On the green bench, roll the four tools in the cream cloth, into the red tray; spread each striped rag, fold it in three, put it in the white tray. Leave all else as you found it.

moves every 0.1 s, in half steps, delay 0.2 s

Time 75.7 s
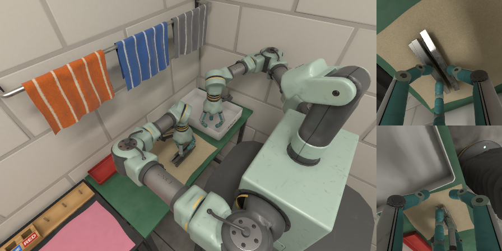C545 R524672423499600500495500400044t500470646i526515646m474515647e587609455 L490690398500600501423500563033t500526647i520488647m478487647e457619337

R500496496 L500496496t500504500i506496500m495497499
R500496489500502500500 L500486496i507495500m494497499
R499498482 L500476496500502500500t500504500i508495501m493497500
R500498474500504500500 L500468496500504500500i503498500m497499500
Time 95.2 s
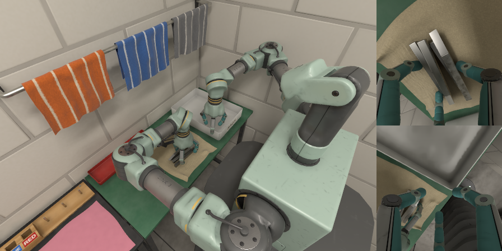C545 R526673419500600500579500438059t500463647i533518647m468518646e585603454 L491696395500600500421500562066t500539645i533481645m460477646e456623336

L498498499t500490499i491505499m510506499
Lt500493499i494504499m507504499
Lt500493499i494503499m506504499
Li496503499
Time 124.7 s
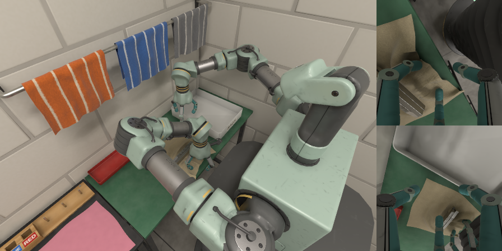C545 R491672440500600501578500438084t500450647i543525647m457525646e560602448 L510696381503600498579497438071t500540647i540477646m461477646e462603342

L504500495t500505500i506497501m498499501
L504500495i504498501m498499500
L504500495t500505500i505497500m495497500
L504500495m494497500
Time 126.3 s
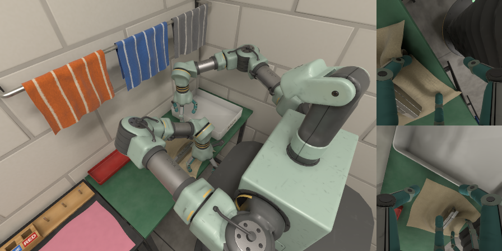C545 R491672440500600501578500438084t500450647i543525647m457525646e560602448 L512696379502600498579497438107t500560647i556467646m448469647e462603343

Li498503500m500501500
Li497503501
L499500493i497503501
L496500490i496503501
L492502484
L491500481i496503500m499501500
L489500480i496502500
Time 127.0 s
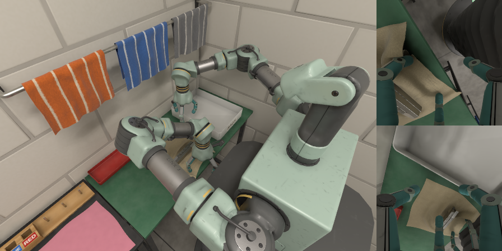C545 R491672440500600501578500438084t500450647i543525647m457525646e560602448 L512696379502600499579497438105t500560647i554470647m448470647e461603342

L491500481i496502500
L488500482
L490500483i497500501
L488500482
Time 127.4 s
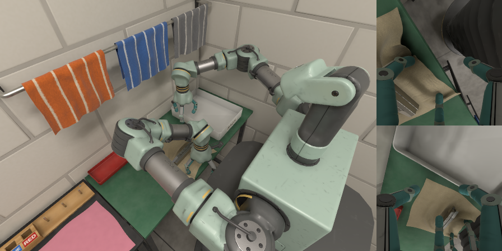C545 R491672440500600501578500438084t500450647i543525647m457525646e560602448 L510696376502600498579497438103t500560647i552471646m448470647e460603340

L491502481
L489502480m499500500
L489500480i497500500
L489500480i497500500m499499499
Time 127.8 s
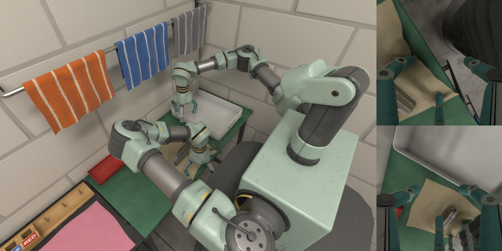C545 R491672440500600501578500438084t500450647i543525647m457525646e560602448 L509696374503600499578497438104t500560647i552471647m448471647e458602338

L490500483
L491500485i497499501
L494500489
Lm501500501
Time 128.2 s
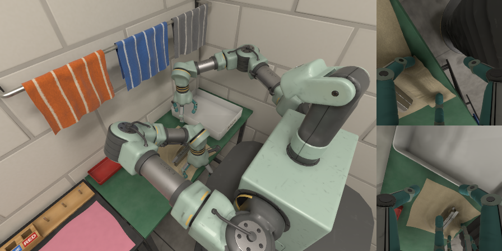C545 R491672440500600501578500438084t500450647i543525647m457525646e560602448 L507696371503600499579497438104t500560647i552470646m447470646e456602336

Li497500500
hold
hold
hold
R505498493500498500500t500508500i493496500m507496500 L497488497t500492500i493505500m507504500
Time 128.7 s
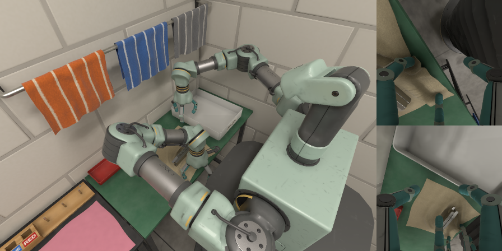C545 R491672440500600501578500438084t500450647i543525647m457525646e560602448 L507696371503600498579497438103t500560647i551470646m448470647e456602336

R508498490500496500500t500512500i489494500m510494500 L497474497t500488500i490507500m510506500
R513500484500494500500t500512500m510494500 L495460496i490507500m510506500
R517500479500492500500t500504500i497498500m503498500 L498456495500496500500t500493500i490506500m510506500
R522500474500490500500t500509498i488493497m512493497 L497466492500484500500i490506500m510506500
R523502471500488500500t500504500i497498500m503498500 L494480489500472500500t500495500i490506500m510506500
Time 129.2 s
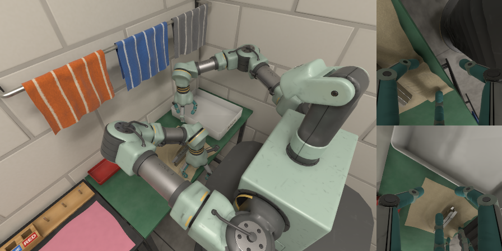C545 R492673439500600501580500440063t500461647i534520647m466520647e562602449 L506692370502600498579497438082t500549647i542476646m457475647e456598334

R524502469500488500500t500504500i496498500m504498500 L492490488499462502500t500489500i496502500m509506500
R524504469500488500500t500510498i488493497m512493497 L491494490499460502500t500488500i496502500m505503500
R524504469500488500500t500501500i499500500m500500501 L491494490499458502500t500499500
R524504469500488500500t500498501i502501501 L490496487499458502500t500493498i486508496m513507496
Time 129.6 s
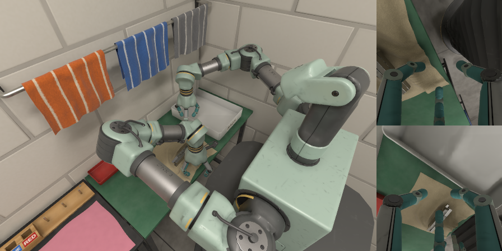C545 R497674434500600501584500446048t500468646i528516646m472516646e564603450 L505688369502600498589497455059t500538647i533481647m469482647e454597332

R522502468498488499500 L490496487502458501500t500497500i498502500m502501500
R522502468498488499500 L491496485502460501500t500491498i493504498m508504497
R522504468500488500500t500499500 L490496487499460502500t500499501i505497502m495497502
R522504468500488500500 L490496487499460502500m496498501
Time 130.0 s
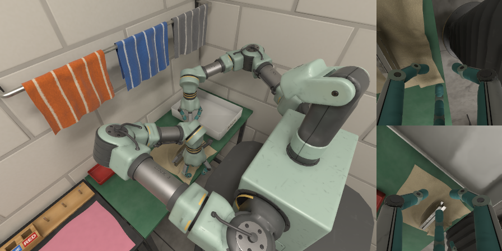C545 R500675429500600500588500452051t500466647i529517647m471517647e566603450 L503688367502600499598498478046t500533646i526485645m475485646e452599329

R524504469500488500500 L490496487499458502500
R522504468500488500500 L490496487501458503500t500501500
R522506468500488500500 L492496488499458502500
R522506468500486500500 L492496488499460502500
